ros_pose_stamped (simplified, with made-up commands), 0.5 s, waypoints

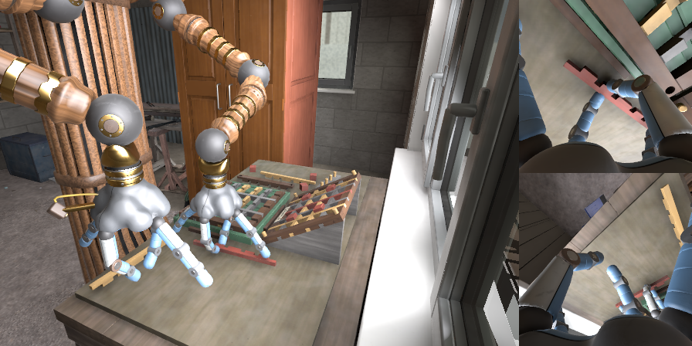R 470 -518 144, 0 0 -100, 7 100 0, 16, tips 0 -18 179, 146 0 158, 0 18 179, -146 0 157. L 503 -265 32, 0 0 -100, 8 100 0, 13, tips 0 17 178, 141 0 161, 0 -16 178, -139 0 163. Base. Camera 845 -893 531, -31 87 -38, 94 33 -1
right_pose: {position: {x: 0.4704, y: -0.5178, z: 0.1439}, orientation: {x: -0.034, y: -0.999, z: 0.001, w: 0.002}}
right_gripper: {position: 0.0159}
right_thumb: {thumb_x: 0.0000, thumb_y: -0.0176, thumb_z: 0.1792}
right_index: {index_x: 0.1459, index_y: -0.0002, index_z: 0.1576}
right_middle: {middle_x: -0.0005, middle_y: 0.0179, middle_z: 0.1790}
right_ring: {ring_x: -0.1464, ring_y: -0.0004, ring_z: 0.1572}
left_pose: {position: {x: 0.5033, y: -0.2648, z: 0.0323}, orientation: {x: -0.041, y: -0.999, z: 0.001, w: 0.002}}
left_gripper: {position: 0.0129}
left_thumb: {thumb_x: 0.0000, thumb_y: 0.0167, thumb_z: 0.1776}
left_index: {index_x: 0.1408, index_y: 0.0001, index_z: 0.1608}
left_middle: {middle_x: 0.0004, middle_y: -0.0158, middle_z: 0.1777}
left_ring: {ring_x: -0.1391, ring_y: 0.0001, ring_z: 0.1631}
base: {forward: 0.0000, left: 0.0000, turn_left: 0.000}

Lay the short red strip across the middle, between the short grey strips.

right_pose: {position: {x: 0.4750, y: -0.5087, z: 0.1495}, orientation: {x: -0.034, y: -0.999, z: -0.025, w: 0.001}}
right_gripper: {position: 0.0196}
right_thumb: {thumb_x: 0.0000, thumb_y: -0.0196, thumb_z: 0.1792}
right_index: {index_x: 0.1463, index_y: -0.0002, index_z: 0.1579}
right_middle: {middle_x: -0.0005, middle_y: 0.0199, middle_z: 0.1790}
right_ring: {ring_x: -0.1461, ring_y: -0.0004, ring_z: 0.1570}
left_pose: {position: {x: 0.5031, y: -0.2675, z: 0.0626}, orientation: {x: -0.036, y: -0.999, z: -0.002, w: -0.002}}
left_gripper: {position: 0.0000}
left_thumb: {thumb_x: 0.0000, thumb_y: -0.0066, thumb_z: 0.1623}
left_index: {index_x: 0.1407, index_y: 0.0001, index_z: 0.1609}
left_middle: {middle_x: 0.0002, middle_y: 0.0175, middle_z: 0.1534}
left_ring: {ring_x: -0.1402, ring_y: 0.0001, ring_z: 0.1626}
base: {forward: -0.0001, left: 0.0001, turn_left: 0.000}
